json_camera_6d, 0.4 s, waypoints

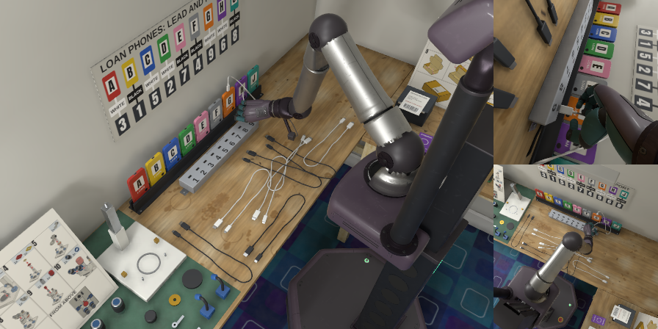R -8 -191 1601, -41 -26 87, -89 32 -32, 12, tips 17 27 106, 17 66 108, 6 43 74, -10 40 66, -21 39 60. Base. Camera 1168, 0 -65 -76
{"arm": {"position": [-0.008, -0.191, 1.601], "rotation": [0.194, 0.911, 0.365, -0.890, 0.320, -0.324], "gripper": 0.012, "thumb": [0.017, 0.027, 0.106], "index": [0.017, 0.066, 0.108], "middle": [0.006, 0.043, 0.074], "ring": [-0.010, 0.040, 0.066], "little": [-0.021, 0.039, 0.060]}, "base": [0.000, 0.000, 0.000]}

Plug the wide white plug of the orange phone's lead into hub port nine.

{"arm": {"position": [-0.009, -0.191, 1.601], "rotation": [0.161, 0.925, 0.344, -0.888, 0.288, -0.359], "gripper": 0.004, "thumb": [0.017, 0.032, 0.106], "index": [0.019, 0.058, 0.108], "middle": [0.006, 0.043, 0.073], "ring": [-0.010, 0.040, 0.066], "little": [-0.021, 0.039, 0.059]}, "base": [0.000, 0.000, 0.000]}
